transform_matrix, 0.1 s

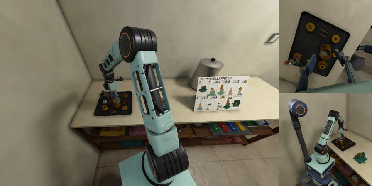R 552 100 925, 1 0 -100, -94 -35 -1, 75. Base. Head -22 45. Camera -5 105 1498, 66 -27 -71, -38 -93 0
matrix: 0.346 -0.938 0.010 0.552 -0.938 -0.346 0.000 0.100 0.004 -0.010 -1.000 0.925; gripper: 0.075
base: 0.000 0.000 0.000
head: -0.385 0.784

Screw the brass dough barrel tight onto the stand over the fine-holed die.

matrix: 0.346 -0.938 0.011 0.552 -0.938 -0.346 0.000 0.100 0.004 -0.010 -1.000 0.908
